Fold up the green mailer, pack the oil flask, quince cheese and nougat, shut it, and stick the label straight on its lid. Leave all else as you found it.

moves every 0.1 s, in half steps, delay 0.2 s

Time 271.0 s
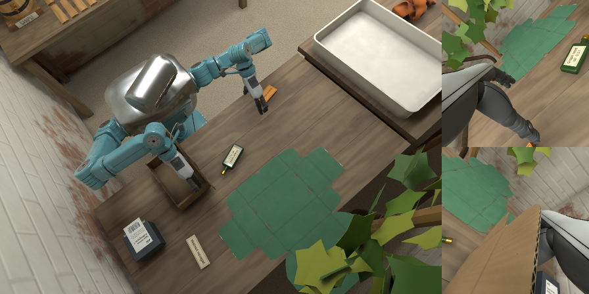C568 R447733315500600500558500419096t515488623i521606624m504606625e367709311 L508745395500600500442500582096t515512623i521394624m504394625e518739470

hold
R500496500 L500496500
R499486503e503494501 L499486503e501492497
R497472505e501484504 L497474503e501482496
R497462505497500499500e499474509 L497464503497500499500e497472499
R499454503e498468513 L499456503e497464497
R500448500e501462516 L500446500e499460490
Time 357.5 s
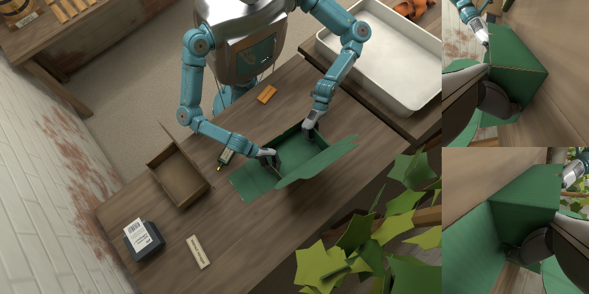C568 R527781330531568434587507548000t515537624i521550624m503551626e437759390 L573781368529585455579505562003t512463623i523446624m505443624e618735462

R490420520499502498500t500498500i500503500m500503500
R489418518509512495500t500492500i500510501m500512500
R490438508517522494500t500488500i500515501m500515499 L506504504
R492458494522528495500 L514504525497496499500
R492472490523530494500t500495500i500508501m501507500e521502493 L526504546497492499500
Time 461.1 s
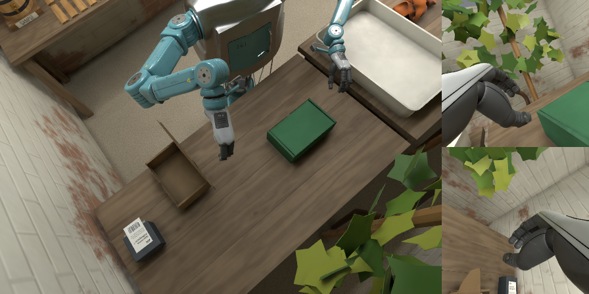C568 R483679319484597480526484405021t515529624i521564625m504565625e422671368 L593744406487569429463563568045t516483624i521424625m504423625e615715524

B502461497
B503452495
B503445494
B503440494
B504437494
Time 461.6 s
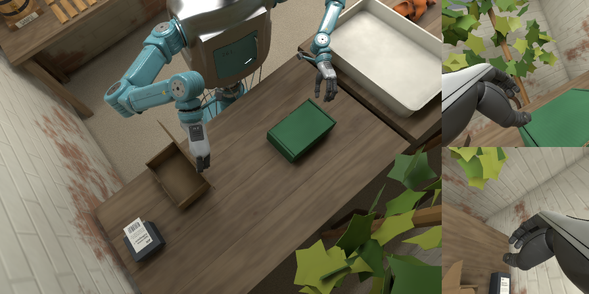C568 R465679309483597480525484404021t515529624i521564625m504565625e407671360 L575744395486569429464563569045t515483624i521424625m504423625e601715514

B504435494
B504436494
B503439494
B503445495
B503452496
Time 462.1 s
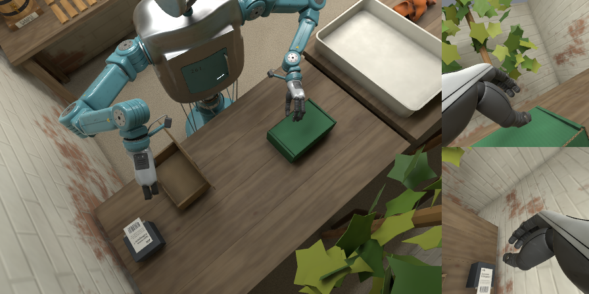C568 R430680291483597480523484404021t515529624i521564625m504565625e374671344 L542744374485569430465563570045t515483624i521424625m504423625e572715494

B502460496
B502469497
B501480498
hold
hold
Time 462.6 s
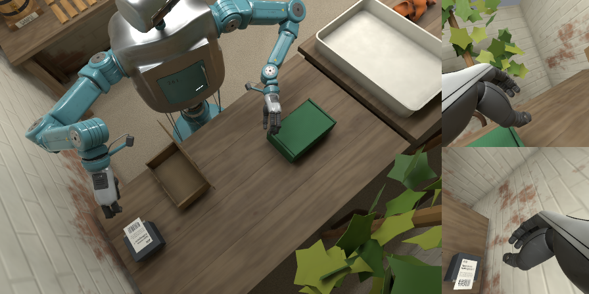C568 R407680280483597481521484403021t515529624i521564625m504565625e350671333 L521744362484569430466563570045t516483624i521424625m504423625e550715479

R505498503
hold
hold
hold
hold
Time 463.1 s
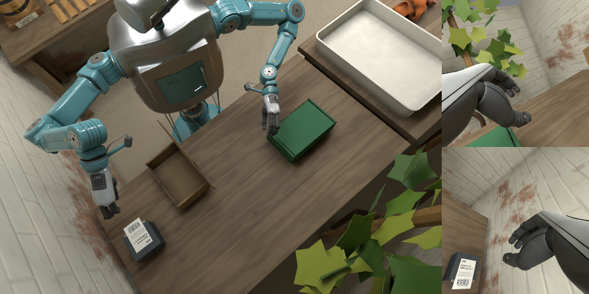C568 R407679280483597481521484403021t515529624i521564625m504565625e348671332 L521744362483569430466563570045t515483624i521424625m504423625e549715479

hold
hold
R482542504488496495500
R463582508474490492500
R451602510469488489500
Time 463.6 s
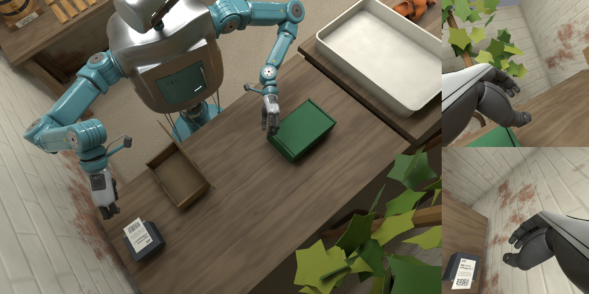C568 R407680280483596479521483404021t515529624i521564625m504565625e348671332 L521744362483569430466563570045t515483624i521424625m504423625e549715479

R453600511468488487500
R458600512469488489500
R456600512471488488500
R455600510471488488500
R454600509469488489500
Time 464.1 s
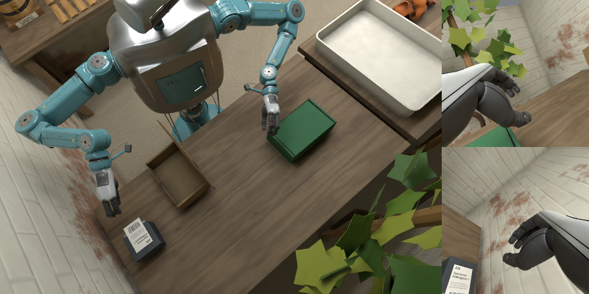C568 R395706282496587452528455415021t515529624i521564625m504565625e323686346 L521744362483569430466563570045t515483624i521424625m504423625e549715479

R457598510469488489500
R457596510469488489500
R456598508469490489500
R456600508469488489500
R458600507469488489500
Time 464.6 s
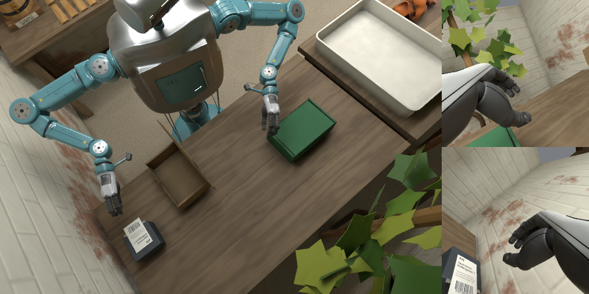C568 R384732284510571430530431434021t515529624i521564625m504565625e310689363 L521744362483569430466563570045t516483624i521424625m504423625e549715479

R460598507469488489500
R467598502471488488500e535562465
R479596494474488492500
R497570484484492495500
R509546482495498497500
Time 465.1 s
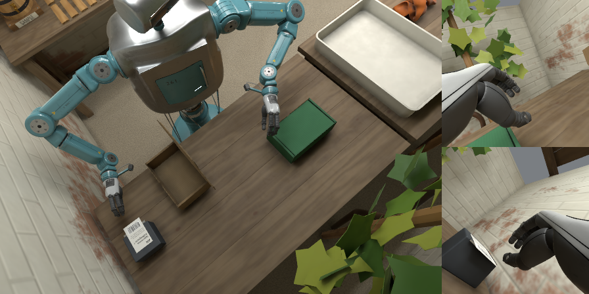C568 R374759285524548416528413459021t515529624i521564625m504565625e314700359 L521744362483569430466563570045t515483624i521424625m504423625e549715479

R510518486
R504506494
hold
hold
R520502472
R538504448
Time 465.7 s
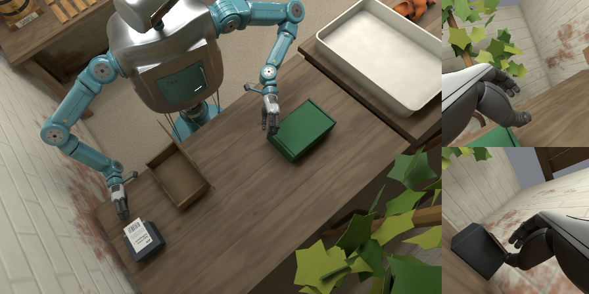C568 R375767282527543414527411464021t515529624i521564625m504565625e321710354 L521744362483569430466563570045t515483624i521424625m504423625e549715479

R538504450
R524500469
R510498486
hold
hold
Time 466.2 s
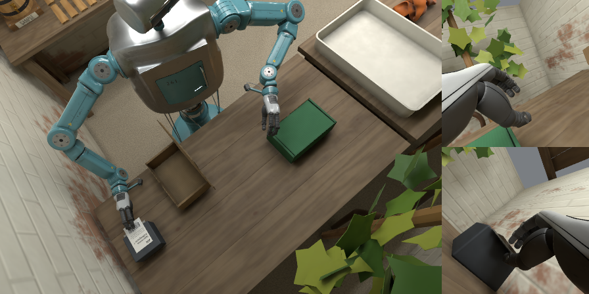C568 R382768272527543414527411464021t515529624i521564625m504565625e327713350 L521744362483569430466563570045t515483624i521424625m504423625e549715479

hold
Rt500505500i500496500m500495500
hold
Rt500505500i500496500
Rt500504500i500496500m500495500
Rt500504500i500496500m500495500
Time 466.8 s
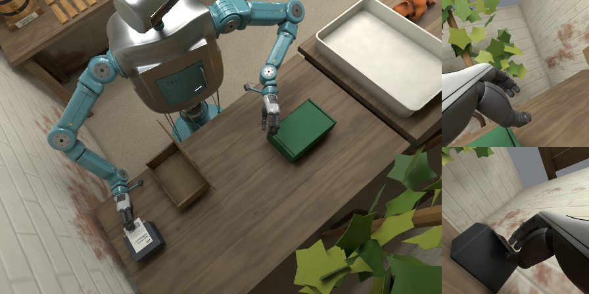C568 R382768272527543414527411464013t515533624i521561625m504561625e327713350 L521744362483569430466563570045t515483624i521424625m504423625e549715479

Rt500504500i500496500m500495500
Rt500504500i500495500m500495500
Rt500504500i500495500m500495500
Rt500504500i500495500m500496500
Rt500505498i499496498m500499499
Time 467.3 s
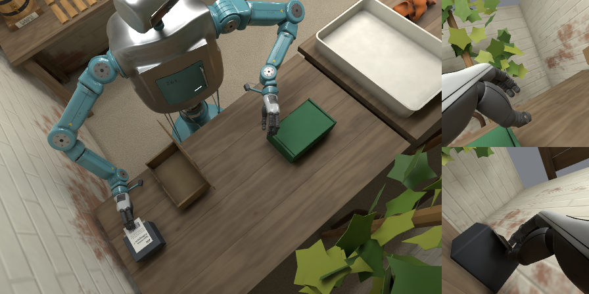C568 R382768272527543414527411464002t515538624i521556626m504554625e327713350 L521744362483569430466563570045t515483624i521424625m504423625e549715479

Rt502516494i499489495m500495497
Rt503527487i498482491m501491494
Rt504529486i498479490m501489494
hold
Rt503526487
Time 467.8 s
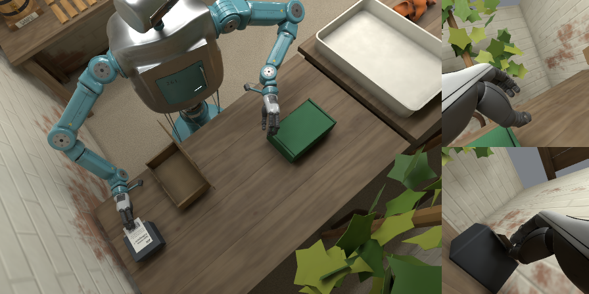C568 R382767272527543414527411464000t515542623i521554625m504553625e327713350 L521744362483569430466563570045t515483624i521424625m504423625e549715479

Rm500488494
hold
hold
hold
hold
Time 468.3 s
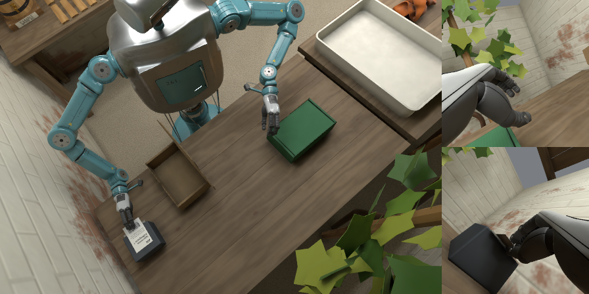C568 R382767272527543414527411464000t516543623i522553625m505552625e327713350 L521744362483569430466563570045t515483624i521424625m504423625e549715479

R501504502
R497502505
R494498513
R486494521
R476486531
R474478536
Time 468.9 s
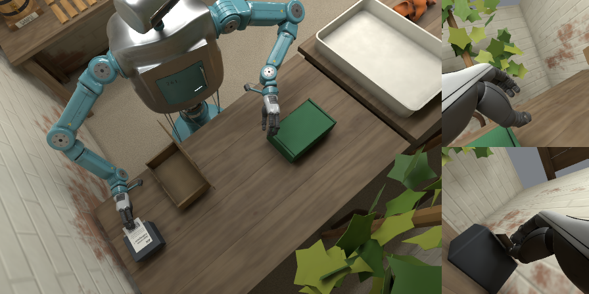C568 R382767273527543414527411464000t516543623i522553625m505553625e326713351 L521744361483569430466563570045t515483624i521424625m504423625e549715479

R473462534
R471440535t503518491i498485493m500490494
R472420536t503517492i498486493
R472410536t503518492
R478428528t503520491i496486493
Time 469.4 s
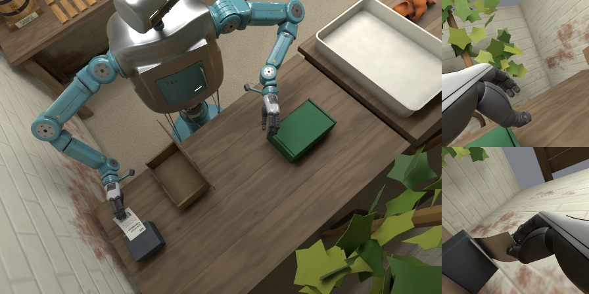C568 R374756282526544414528411463000t516543623i524552625m504552625e317704357 L521744362483569430466563570045t515483624i521424625m504423625e549715479

R490464514t504523489i496484492m501490494
Rt504525488i496483492m501489494
hold
hold
R510460492t504524488i498482491 L503500489508506499500
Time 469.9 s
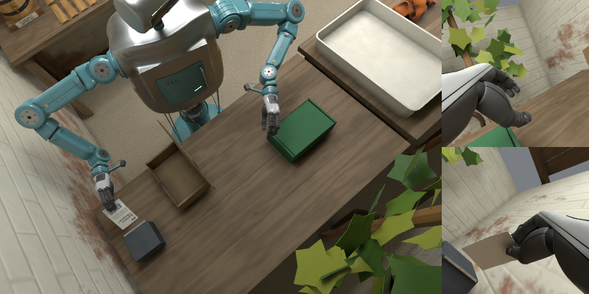C568 R371744287527544414528411464000t516543623i522552625m506552625e310693364 L521744362483569430466563570045t515483624i521424625m504423625e549715479

R520420485 L505502477516510497500
R526402483500498500500 L510502474520512496500
R527402485 L509502476520512496500
R527402485 L508502474520512496500
R530404484 L507502475520514498500
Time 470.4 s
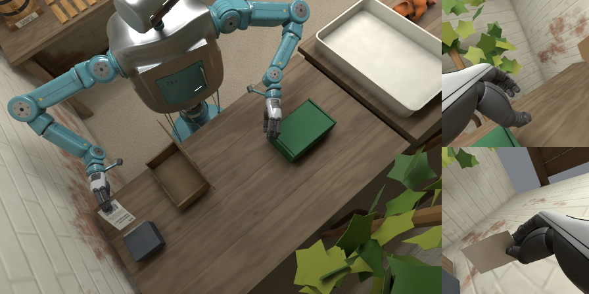C568 R375728284527544414528411464000t517543623i523552625m506552625e307687367 L522745358480577439473555579045t515483624i521424625m504423625e552711473

R539408485 L507500475520514498500
R549414484 L508500474520512496500
R564424483500498500500 L508502474520512496500
R575436484 L508502472520512498500
R584446485 L506502473522512497500
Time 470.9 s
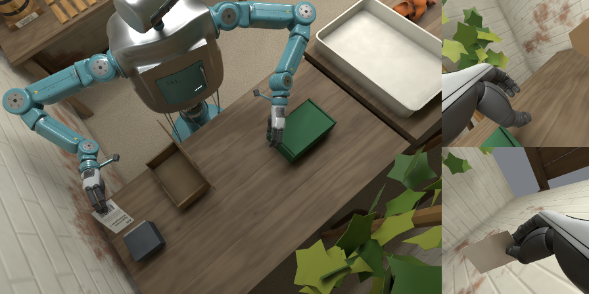C568 R386703280527544414528411464000t517543623i523552625m506552625e307683369 L524746351477587457484541590045t515483624i521424625m504423625e557705463

R590454485498498501500e545528431 L506502473522514495500
R592460487e556522427 L507502475520514496500
R592460487e564516426 L507502475520512498500
R592462487e571512428 L506502473520512498500
R592460487 L506504473520512496500
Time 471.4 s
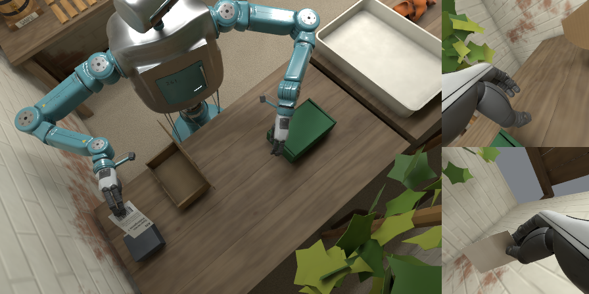C568 R409690276529543414529411465000t517543623i523552625m506552625e317690353 L526747345476594477497523597045t515483624i521424625m504423625e558702450

R592460487499498498500 L506504473518512496500
R587462489 L505502477518512496500
R555478495 L503500484512508498500
R518492498500500500500
hold
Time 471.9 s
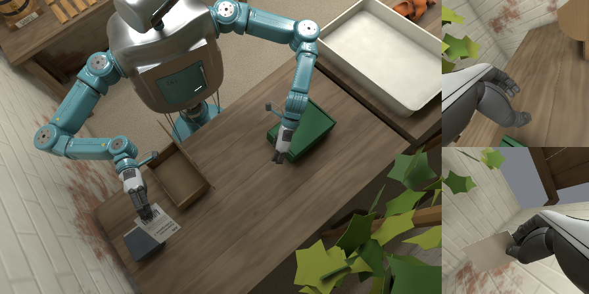C568 R433680273529543415528411465000t517543623i523552625m506552625e338692336 L527747339478597496508506600045t515483624i521424625m504423625e556702436

hold
hold
hold
R500500500 L501500502
hold
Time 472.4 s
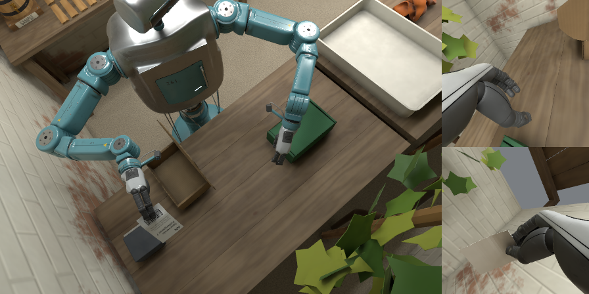C568 R433679273529543415528411465000t517543623i523552625m506552625e340692335 L527748339478597497509505600045t515483624i521424625m504423625e556702435

hold
hold
B499503500
B497510500
L503502501 B493520500
